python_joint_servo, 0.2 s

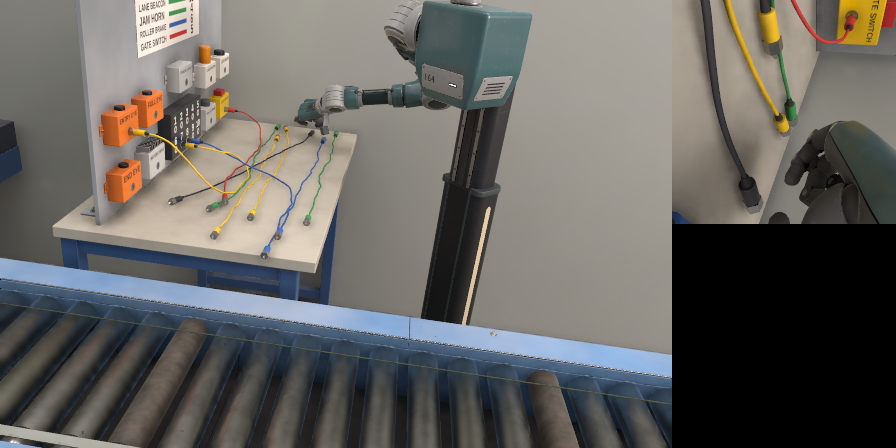R joints -53 15 55 103 -8 -48 12, -24 -680 887, -57 -50 -65, 67 -75 -1, 13, tips 17 27 107, 17 67 108, 6 44 74, -10 40 64, -21 39 59. Torso joints 803. Base. Camera 1139 989 1486, -56 -71 -43, -81 58 9
arm.servo_j([-0.923, 0.264, 0.967, 1.799, -0.136, -0.839, 0.209])
arm.gripper.move(0.013)
arm.move_thumb(0.017, 0.027, 0.107)
arm.move_index(0.017, 0.067, 0.108)
arm.move_middle(0.006, 0.044, 0.074)
arm.move_ring(-0.010, 0.040, 0.064)
arm.move_little(-0.021, 0.039, 0.059)
torso.move(0.803)
base.move(0.000, 0.000, 0.000)

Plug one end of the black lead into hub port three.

arm.servo_j([-0.894, 0.247, 1.016, 1.873, -0.081, -0.916, 0.144])
arm.move_thumb(0.017, 0.026, 0.107)
arm.move_index(0.017, 0.068, 0.108)
arm.move_middle(0.006, 0.044, 0.073)
arm.move_ring(-0.010, 0.040, 0.066)
